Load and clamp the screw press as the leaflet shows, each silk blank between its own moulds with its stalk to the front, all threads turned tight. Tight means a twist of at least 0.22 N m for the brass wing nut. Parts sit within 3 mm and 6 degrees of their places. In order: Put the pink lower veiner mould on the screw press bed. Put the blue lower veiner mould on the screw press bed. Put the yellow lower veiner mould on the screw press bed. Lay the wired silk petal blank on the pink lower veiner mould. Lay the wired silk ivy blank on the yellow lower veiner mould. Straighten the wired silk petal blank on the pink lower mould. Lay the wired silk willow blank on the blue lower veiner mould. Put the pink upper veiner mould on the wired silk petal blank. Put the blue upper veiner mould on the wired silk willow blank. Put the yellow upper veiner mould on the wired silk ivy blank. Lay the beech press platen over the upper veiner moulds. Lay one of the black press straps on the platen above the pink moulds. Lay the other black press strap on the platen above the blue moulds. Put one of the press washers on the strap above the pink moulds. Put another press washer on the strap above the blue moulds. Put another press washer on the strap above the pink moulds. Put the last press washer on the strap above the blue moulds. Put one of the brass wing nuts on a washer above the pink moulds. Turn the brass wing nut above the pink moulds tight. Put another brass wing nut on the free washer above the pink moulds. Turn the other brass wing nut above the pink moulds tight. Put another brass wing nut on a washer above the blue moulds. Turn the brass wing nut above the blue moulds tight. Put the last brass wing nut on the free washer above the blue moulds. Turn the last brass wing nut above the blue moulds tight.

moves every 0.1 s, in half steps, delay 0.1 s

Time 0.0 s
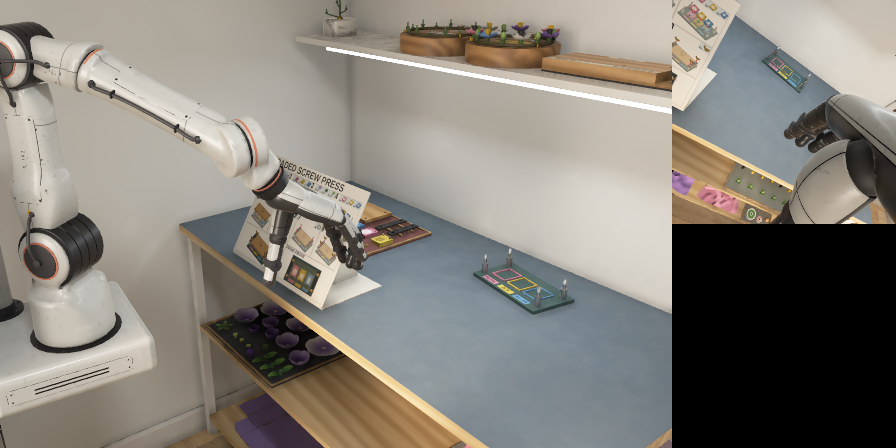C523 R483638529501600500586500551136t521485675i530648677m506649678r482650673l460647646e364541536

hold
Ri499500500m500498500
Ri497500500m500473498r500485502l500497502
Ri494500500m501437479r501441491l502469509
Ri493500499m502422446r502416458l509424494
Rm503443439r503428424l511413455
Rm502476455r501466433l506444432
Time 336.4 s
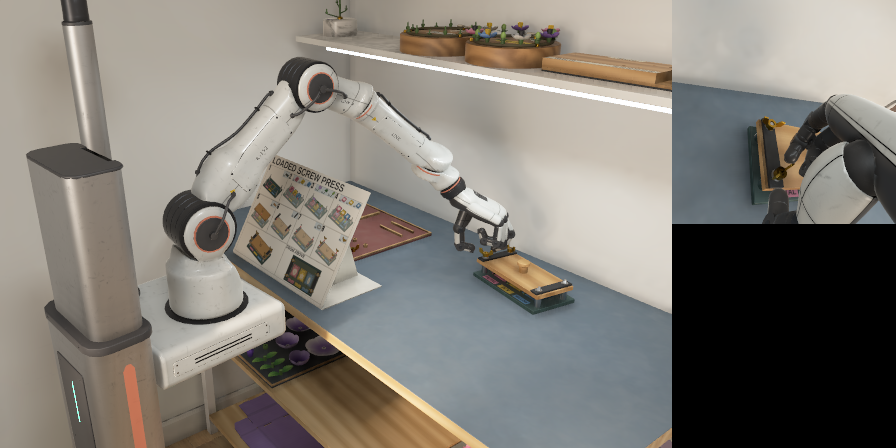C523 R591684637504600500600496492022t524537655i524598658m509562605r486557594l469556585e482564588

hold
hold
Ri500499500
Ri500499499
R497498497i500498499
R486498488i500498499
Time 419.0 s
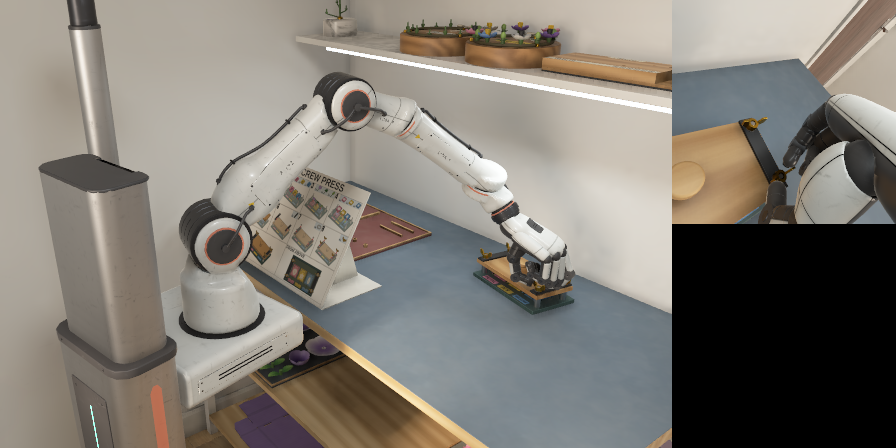C523 R614684592503600498589497455018t530538655i525593653m509561606r486557594l470555585e499567567

R497426500t494498500i499504503
R494406497t493501500
R489396494t496501499
R475398491
R455410485
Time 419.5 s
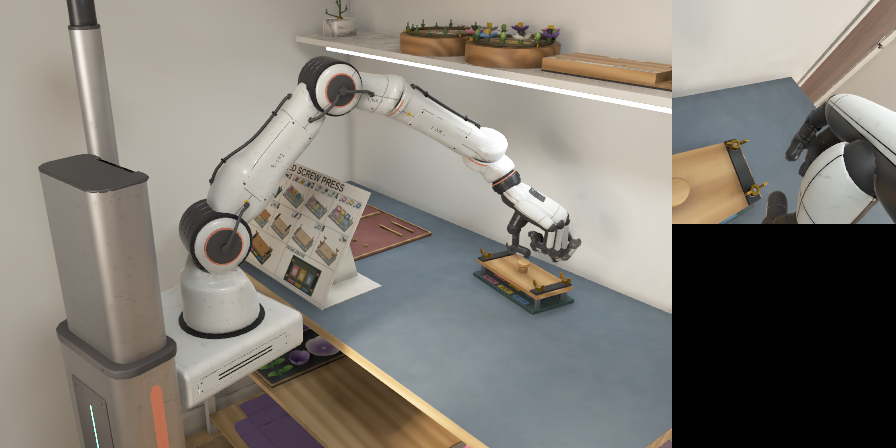C523 R612661592504600499589496455026t524534655i523600656m509561606r486557594l470555585e489557563

R438436479
R433468476
R444494479500500503500
R471502489
R489500497
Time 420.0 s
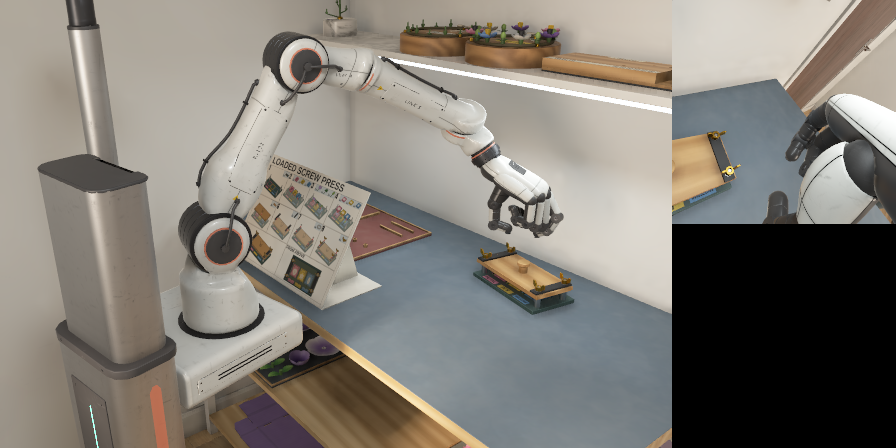C523 R598650587504600499589496455026t524534654i523600656m509561606r486557594l470555585e477548558

hold
hold
hold
hold
hold
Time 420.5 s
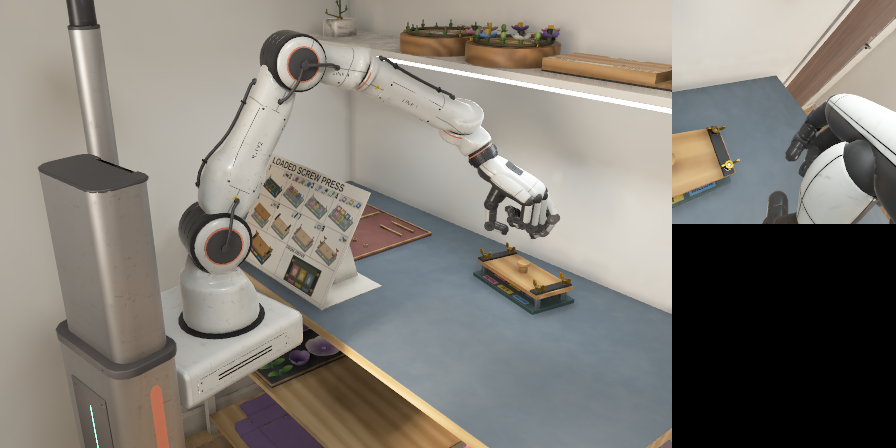C523 R597650587503600499589497455026t524534654i523600656m509561606r486557594l470555585e477548558

hold
hold
hold
hold
hold
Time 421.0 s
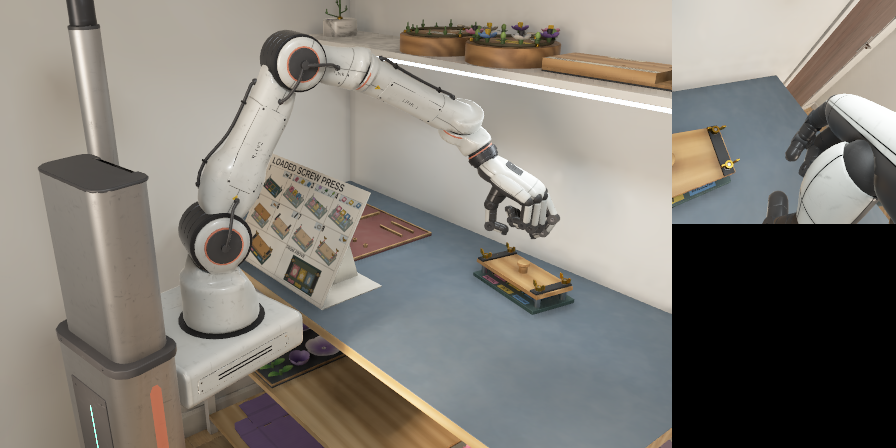C523 R597650587503600499589497455026t524534654i523600656m509561606r486557594l470555585e477548558

done
